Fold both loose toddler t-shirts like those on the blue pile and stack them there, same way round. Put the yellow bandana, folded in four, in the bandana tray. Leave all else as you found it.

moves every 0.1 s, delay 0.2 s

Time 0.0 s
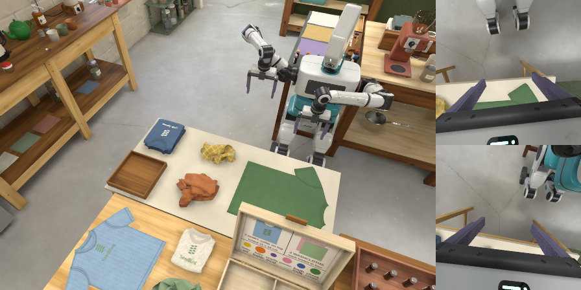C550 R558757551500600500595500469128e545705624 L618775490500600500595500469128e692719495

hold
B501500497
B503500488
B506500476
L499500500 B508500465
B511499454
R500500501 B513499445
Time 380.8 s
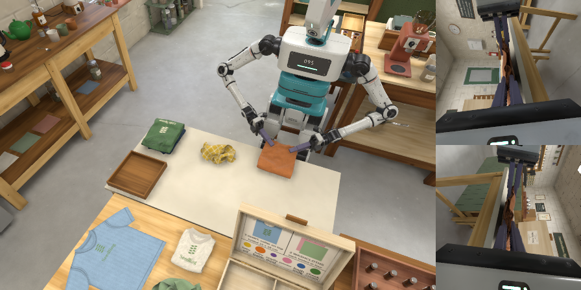C550 R575800492548518414490404475008e509756608 L597800483406518471510596525007e727759521

R497480492512500494500 L497480492513500495500
R497482493512500495500 L497482493513500495500
R497482492512500495500 L496482492512500495500
R497481491512500495500 L496481490512500495500
R496481490512500495500 L496481490513500495500
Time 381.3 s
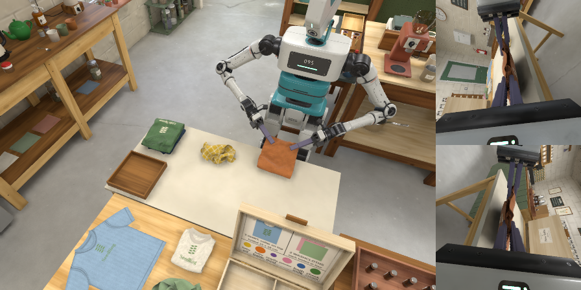C550 R573790488550533420481414453008e507753608 L595790479408533477519586547007e726761524

R495480489513500495500 L496480490513500495500
R495479489513500495500 L496480489512500495500
R496479489512500495500 L495479489512500495500
R496480490512500494500e492490475 L495479490513500495500
R496479490513500494500e493490474 L496479490513500495500
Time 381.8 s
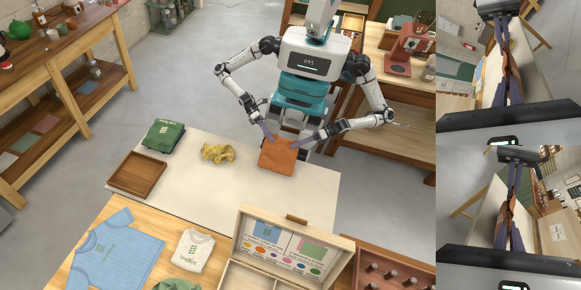C550 R571778482554546429474430434008e504751599 L593779473412546487527570566007e720762514

R495478490513499495500 L496478490513500495500
R496478490512499495500 L496478490512500495500
R496478491512500495500 L496478491512500495500
R496477491512501495500 L496477491512500495500
R496477491512500495500 L496477491512500495500
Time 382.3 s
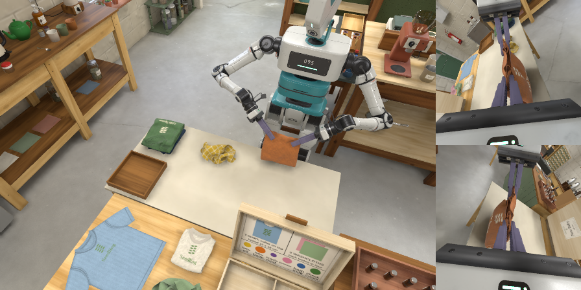C550 R569767477560556442468450419008e502747585 L591767467417556499532550580007e711758500

R497478491512500495500 L496478491512500495500
R497479492513500495500 L497479492513500495500
R497479494513500495500 L498479494513500495500
R498478494511500495500 L498478494511500495500
R498477494510500496500 L497477495510500496500
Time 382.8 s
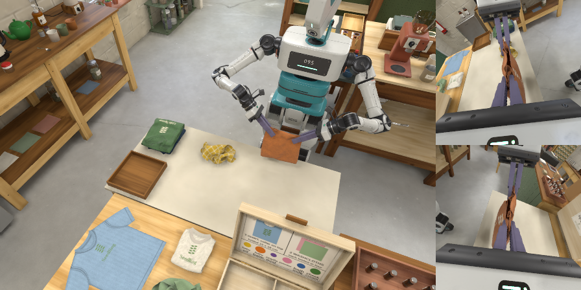C550 R567754472565562456464474410008e502741570 L589754463423562513536526590007e700750487

R498476494510500496500 L498476495510499496500e480485486
R498476495511500496500 L498476495511500496500
R499481497509500496500 L499480497509500496500
R500488499507500497500 L500487499507500497500
R500495501 L500494501
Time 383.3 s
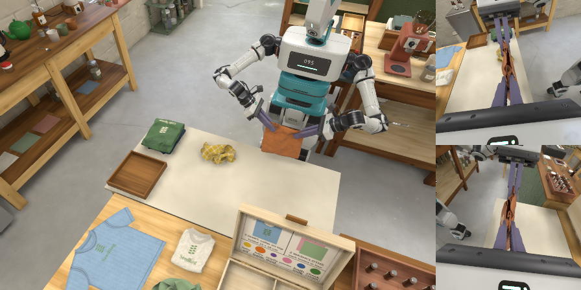C550 R566742469570564469463495407008e504732557 L588742460428564526537505593007e689742478

hold
R500500500
hold
hold
hold
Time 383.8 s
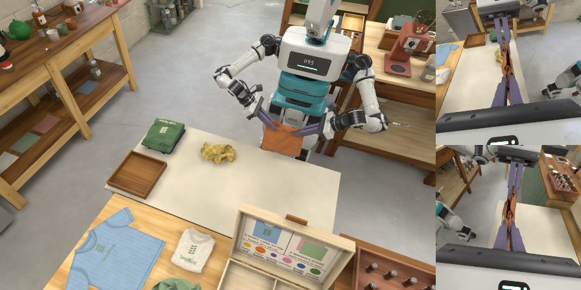C550 R566740469571564472463500407008e505730554 L588739460429564529537500593007e687739476

hold
hold
hold
hold
hold
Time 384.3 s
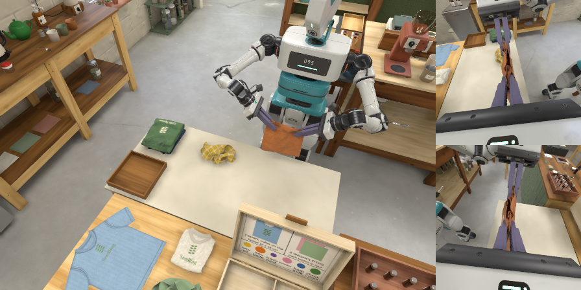C550 R566740469571564472463500407008e505730554 L588739460429564529537500593007e687739476

hold
R500500500501500500500
hold
hold
B500500497
B500500492
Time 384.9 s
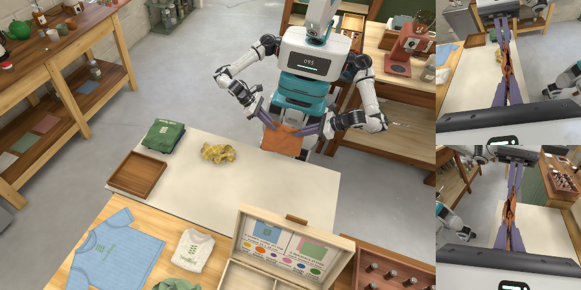C550 R566740469571565472463500407008e505730554 L588740460429564529537500593007e687739476

B501500484
B502500477
R499500501 L499500500 B502500470
R499500501 B502500463
R499500501 L499499501 B502500457
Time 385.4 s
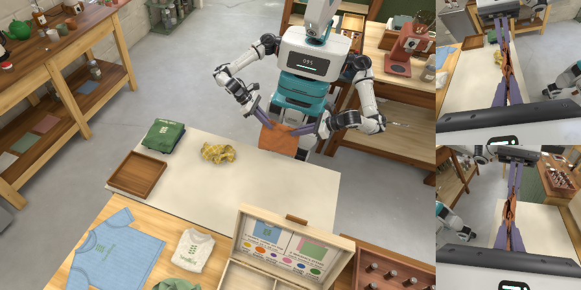C550 R561740471570565469459500409008e504730559 L583739462430564532541500591007e682739473

B502500451
R499500500 B503500445
R499500500500501500500 B503500440
L499500500 B504500435
R500500501 B504499431
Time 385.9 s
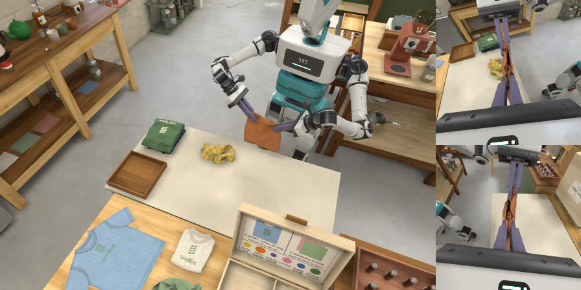C550 R543740484563565457444500417008e501730579 L562739470437564543556500583007e662739464

B504499427
B504500424
B504500421
B504500419
B504500418
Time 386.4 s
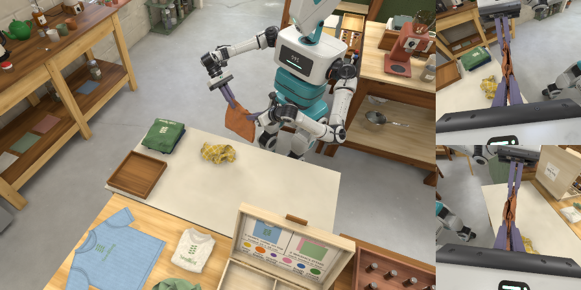C550 R518740508549564442424500436008e504730612 L533739490451564559576500565007e628739458

L500500501 B504500417
B505499417
B505499418
B504500419
B504500420
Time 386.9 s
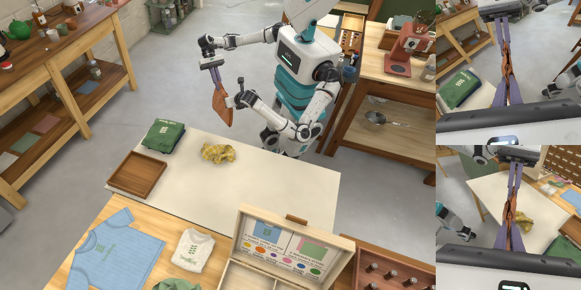C550 R500740543529564429407500463008e518730647 L508739521471564571593500538007e588739461

B504500422
B504500426
B504500429
B504499433
B503499438
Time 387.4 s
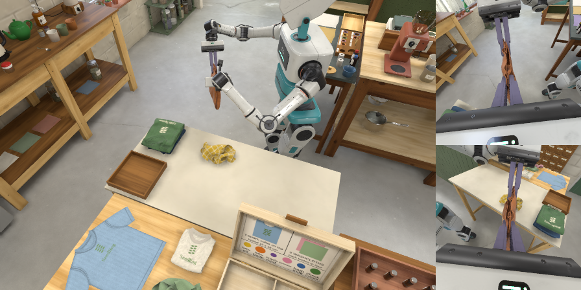C550 R493740577509564424401500489008e541730674 L495740554492564576599500511007e553739476

B503500443
B503500448
L500500498 B503500454
B502500460
R500500499 B501500467
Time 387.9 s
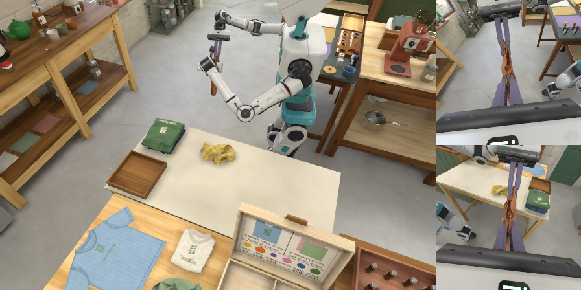C550 R496739610489564424401500515008e564730690 L492739587511564576599500485007e530739495

B501500474
L500499499 B501500481
B501500488
R499500499 L500500499 B501500495
L500500499 B503500499
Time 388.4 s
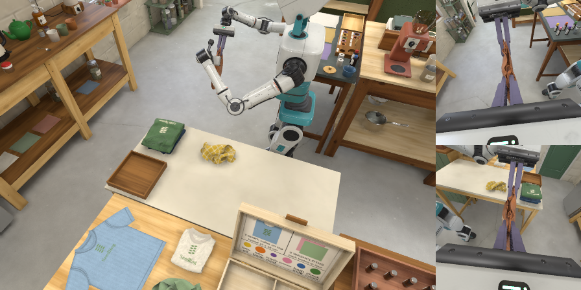C550 R500740625480564426404500527008e577730695 L493739602520564574596500474007e520739505

B509500500
B516500500
B524500500
B531500500
B537500500
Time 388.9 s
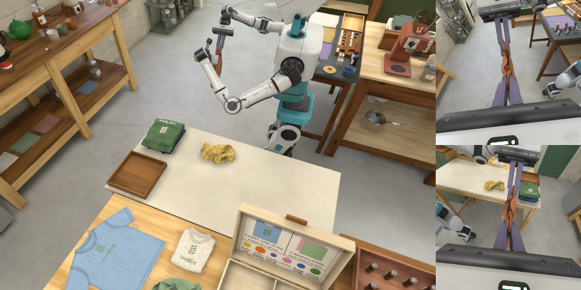C550 R497739626479565427404500527008e574730697 L490739604521564574596500473007e516739507

B543500500
B548500500
B553500500
B558500500
B562500500
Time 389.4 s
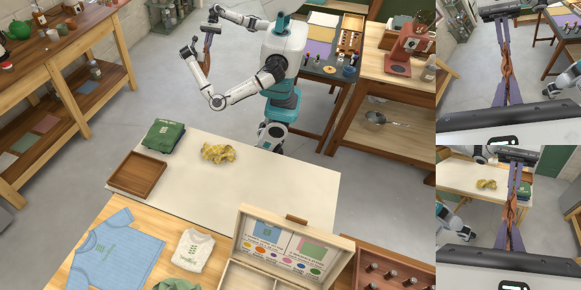C550 R479739632479565427404500527008e554730703 L472739609521564574596500473007e496739514

B565500500
R500500500 B567500500
B569500500
B571500500
B572500500
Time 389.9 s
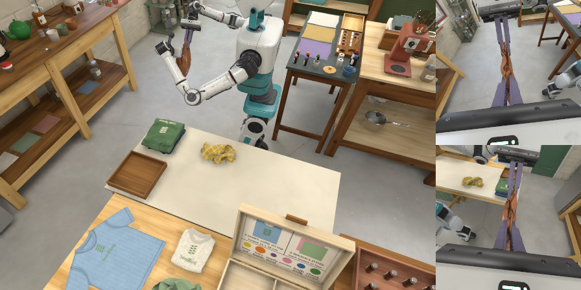C550 R443740643479565427404500527008e521730713 L437739621521564574596500473007e463739524

B571500500
B570500500
B569500500
B566500500
B563500500
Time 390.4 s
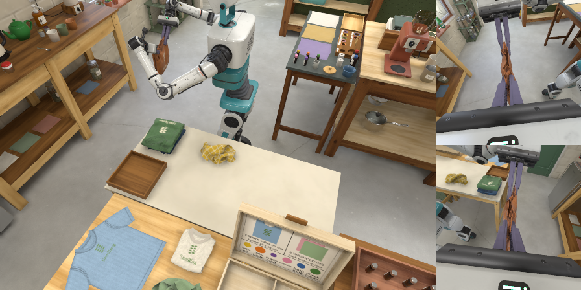C550 R410740654479565427404500527008e484730725 L403740631521564574596500473007e426739536

B560500500
B556500500
B550500500
B545500500
B539500500
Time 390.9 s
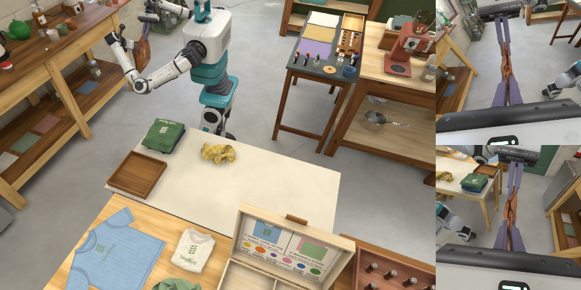C550 R373740665479565426404500527008e451730735 L367740643521564574596500473007e393739546

B533500500
B526500500
B520500500
B513500500
hold
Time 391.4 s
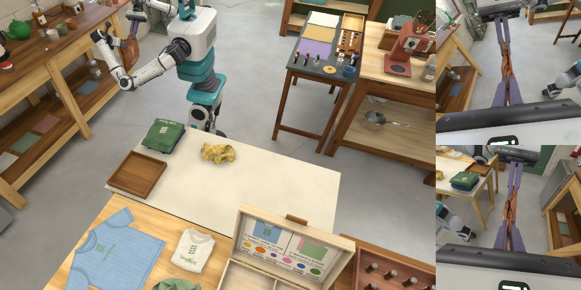C550 R354740671479565426404500527008e432730742 L347740649521564574596500473007e374739552

B501500502
B500500508
B501500515
B502500523
L500500499 B502500530
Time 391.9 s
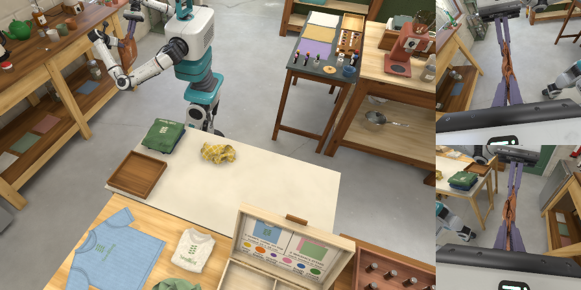C550 R351739671480564426404500526008e427730742 L344739649520564574596500474007e371739552

B502500536
R500500499 B502500542
L500500499 B503500548
B503500554
B503500559
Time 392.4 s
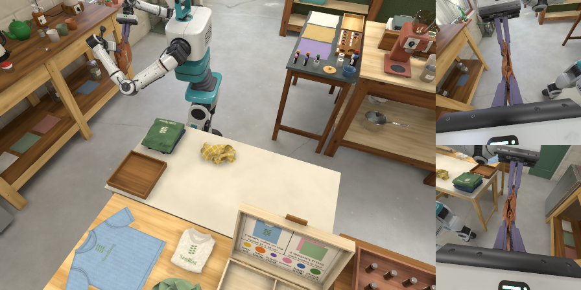C550 R345740657489565424401500515008e413730737 L341739634511564576599500486007e380739541

R500499499 B503500564
R500499499500499500500 B504500568
L500500499 B504500572
B504500575
B504501578
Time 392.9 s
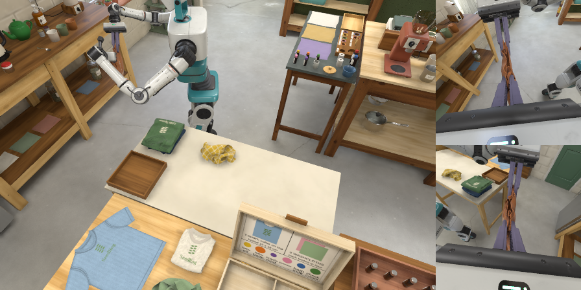C550 R338739628507565424400500491008e386730721 L340739604493564576600500509007e399739523

B504501581
B504500582
B504500583
B505500584
L500500500500499499500 B505500584
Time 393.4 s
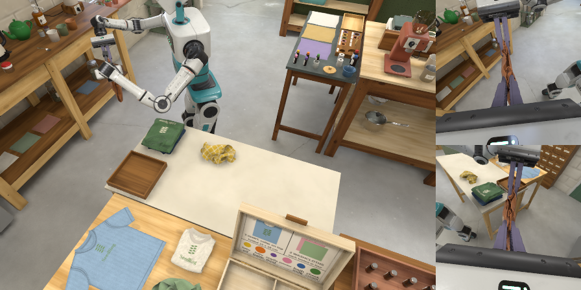C550 R340740593527565429407501464008e359730692 L348739571473564572594500535007e430739508

R500500499 B504500582
B504501581
B504501579
B504500577
B504500574
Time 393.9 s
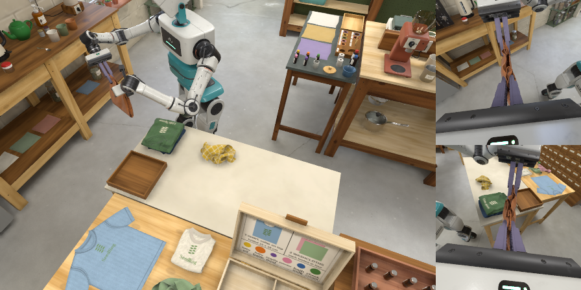C550 R354740554548565441422501437008e341730654 L369740536452564560578499563007e466739502

R500500501499500500500 B504500570
R500500501 B504500566
B503500561
B503500556
B503500551
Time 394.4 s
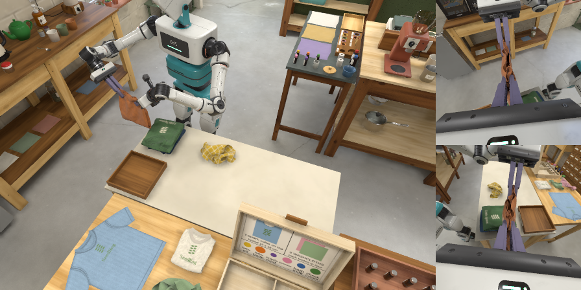C550 R376740525563564457443500418008e335730619 L395739512437564544557499582007e498739506

L499500500 B502500545
R499500500 B502501539
B502500532
B501500526
B501500519
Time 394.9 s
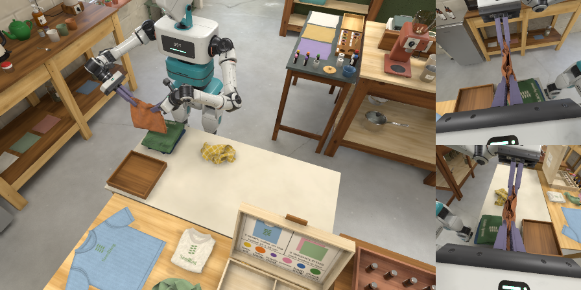C550 R396740510570564470460500408008e337730594 L417740500430564531539499592007e518739514

L499500501 B501500512
R499500501
hold
hold
hold
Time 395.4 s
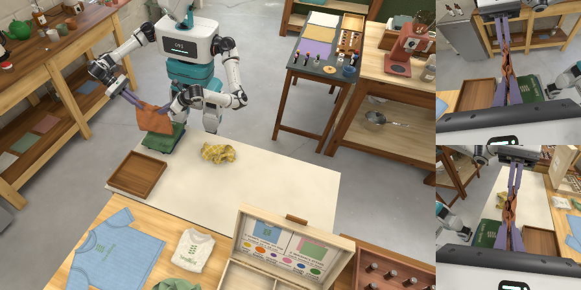C550 R404740504572564475468500405008e338730586 L426740497428564525532499595007e524739517

hold
L500500500
hold
hold
hold
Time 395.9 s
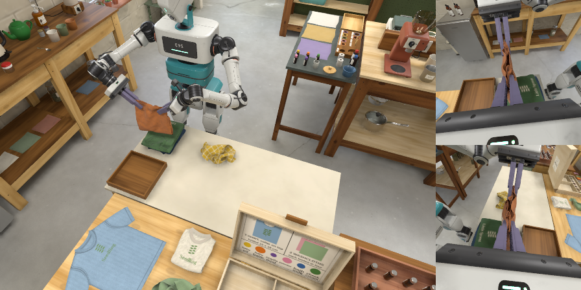C550 R404740505572564475467500405008e338730587 L426740497428564525532499595007e524739517

hold
hold
hold
hold
hold
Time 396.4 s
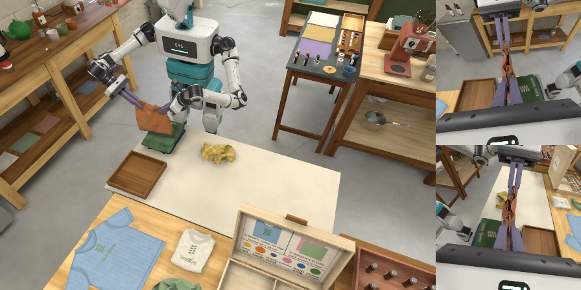C550 R404740505572564475467500405008e338730587 L426740497428564525532499595007e524739517

hold
hold
hold
R502500505 L502500505
R504499510 L504499510
R506499516 L506499516
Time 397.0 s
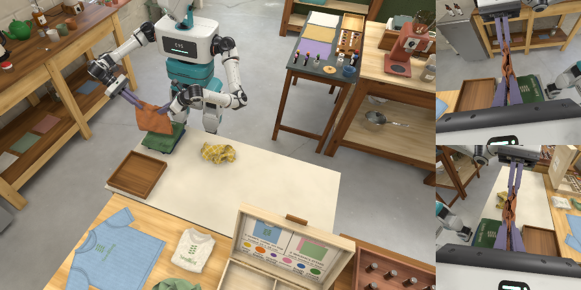C550 R404740505572564475467500405008e338730587 L426740497428564525532499595007e524739517

R508499520 L508499521
R509499522 L509499522
R509498523 L509499522
R508499523 L509499522
R508499522 L508499522
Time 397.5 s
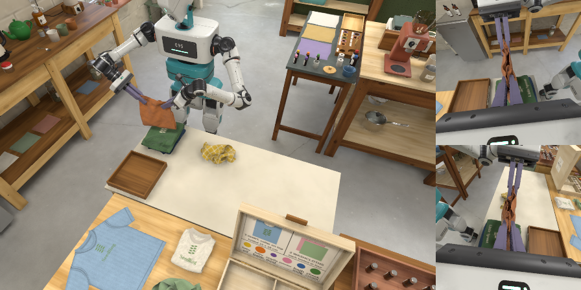C550 R408739515572564475467500406008e335732592 L430739507428564525532500595007e529741520

R509499522 L508499522
R509499523 L509499522
R509499523 L509499522
R509499522 L509499522
R509499522 L509499522
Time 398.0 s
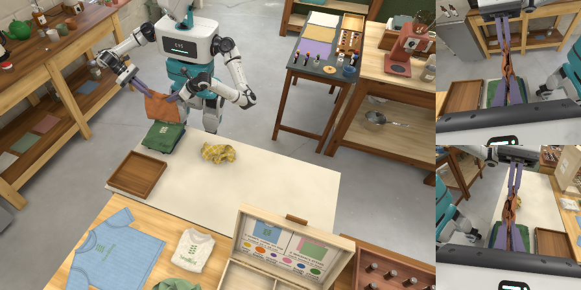C550 R412739527572564475467500406008e332733600 L434739519428564525532500595007e536743523

R508499521 L508499522
R506499517 L507499518e506504505
R505499512 L505499512
R503500507 L502500506500500500500
R501500502
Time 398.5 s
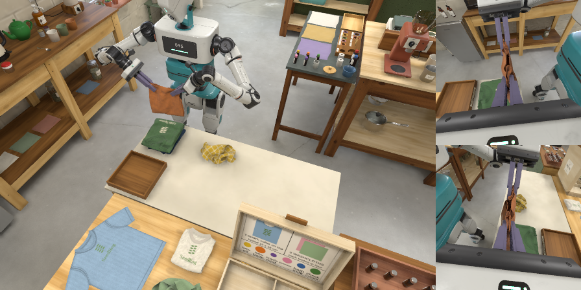C550 R416738537572564475467500406008e329732607 L438738530428564525532500595007e542744527

L500500500
hold
hold
R500503500 L500503500
R500511500e500510500 L500511500e501510501
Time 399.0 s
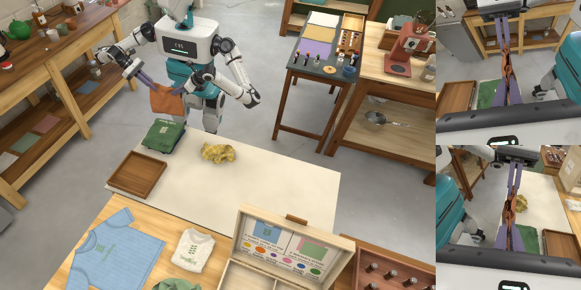C550 R417738539572564475467500405008e329732608 L439738531428564525532500595007e542745527

R500519500e500519500 L500519500e500519500
R500521500e500522499 L500521499e499522499
R500518500e500520499 L500518499e499520499
R500513501e500515499 L500513500e499515499
hold
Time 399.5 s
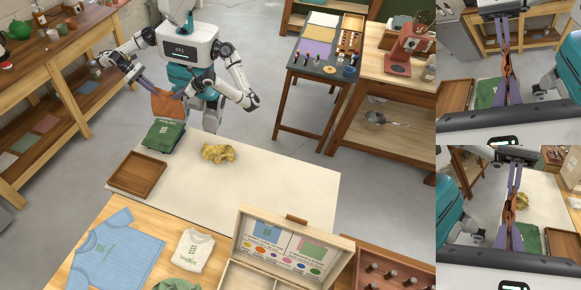C550 R417745539572564475467500405008e329739608 L439745531428564525532499595007e542751527

hold
R500500500
hold
hold
hold
hold
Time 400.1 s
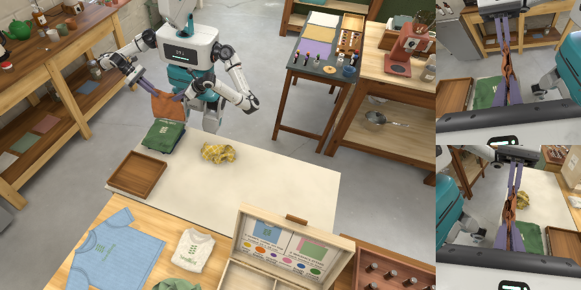C550 R417748539572564475467500405008e329743608 L439748531428564525532500595007e542755527

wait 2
R501501503500501500500 L500502501500502500500
R502503506500504500500 L500503501499504500500
R503506507500506500500 L500505501500506500500
R503507507500507500500 L500507502500507500500
R502510505501506500500 L500511501501506500500
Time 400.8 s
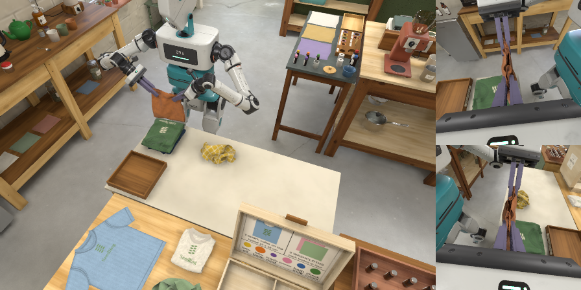C550 R417749540572564473465500406008e328743610 L439749531429565527535500594007e542755527

R500512502503504499500 L500513500502504499500
R499512498504501498500 L500512498504501498500
R498511495505499497500 L499510496505499497500
R497507491506498497500 L497507492505498497500
R496504488506497498500 L496504489505497498500
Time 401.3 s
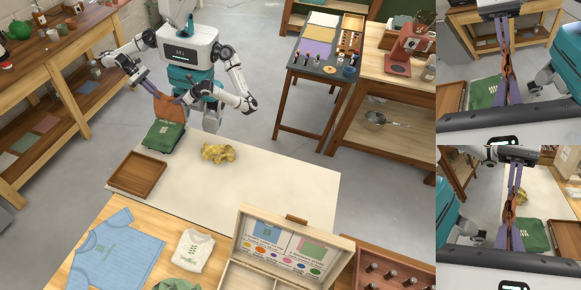C550 R418755542570564469456504410008e327744615 L439755531432564536544496590007e540758528

R495503486505497498500 L496503488505497498500
R495503486505498498500 L497504489505498497500
R495505487505499498500 L496505489505498497500
R495506487506499498500 L496506488506498498500
R496507488506498498500 L496507488506498498500
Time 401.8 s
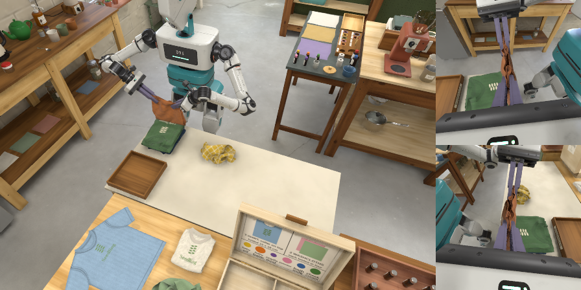C550 R416757535574564479461515409008e330746608 L437758526434564539540485591007e537758526

R496508488505498498500 L496508489505498498500
R495509488504499498500 L496508489504498498500
R495508488505499498500 L496508489504498498500
R496508488505499498500 L497509489505498498500
R496509488505499498500 L497510489505498498500
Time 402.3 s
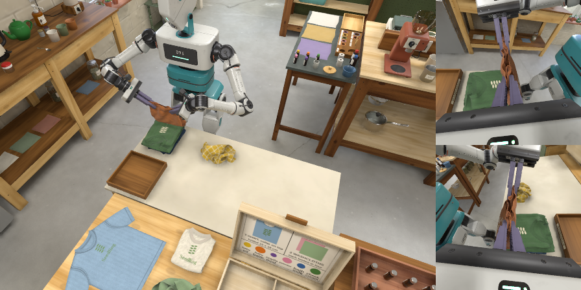C550 R413761529577563487464525410008e334748601 L435761521435562544537475590007e533758525

R496510489504499498500 L496510490504499498500
R496510489504499498500 L496510490504499498500
R496511489505500499500 L497510490504499498500
R497511489505500499500 L497511490505499498500
R497510490504499498500 L496511490505499498500
